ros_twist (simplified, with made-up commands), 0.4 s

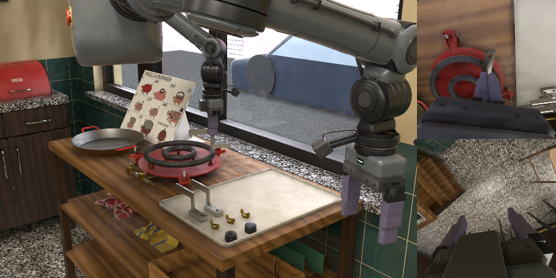R 336 -519 1117, 0 0 -100, 0 -100 0, 94. L 367 414 1006, 0 0 -100, -3 -100 0, 6. Base. Camera -124 -1126 1484, 28 91 -30, 95 -30 -1

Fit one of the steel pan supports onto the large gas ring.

right_twist: {linear: {x: 0.000, y: 0.000, z: 0.000}, angular: {x: 0.00, y: 0.00, z: 0.00}}
right_gripper: {position: 0.094}
left_twist: {linear: {x: 0.053, y: 0.232, z: -0.008}, angular: {x: 0.01, y: 0.00, z: 0.85}}
left_gripper: {position: 0.000}
cmd_vel: {linear: {x: 0.000, y: 0.000}, angular: {z: 0.000}}
